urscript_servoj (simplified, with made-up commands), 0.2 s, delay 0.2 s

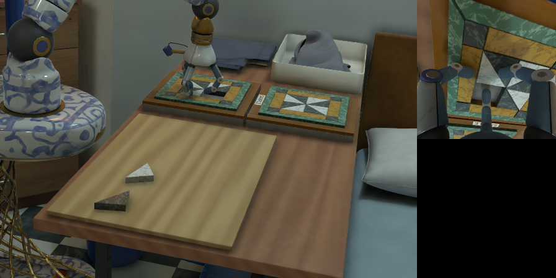R joints -57 34 -21 101 19 50 -49, 404 315 41, -5 2 -100, 26 97 1, 47, tips 0 -32 133, 27 16 132, -27 15 133. Torso joints 466. Base. Camera 831 -1498 723, -19 90 -40, 97 24 7
servoj([-0.9877, 0.6021, -0.3602, 1.7596, 0.3314, 0.8655, -0.8488])
rq_move(171)
set_thumb([0.000, -0.032, 0.133])
set_index([0.027, 0.016, 0.132])
set_middle([-0.027, 0.015, 0.133])
set_torso([0.466])
set_base([0.000, 0.000, 0.0000])

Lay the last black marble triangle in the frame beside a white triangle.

servoj([-0.9455, 0.5043, -0.3871, 1.8661, 0.3054, 0.8573, -0.9307])
set_base([0.000, 0.000, -0.0002])
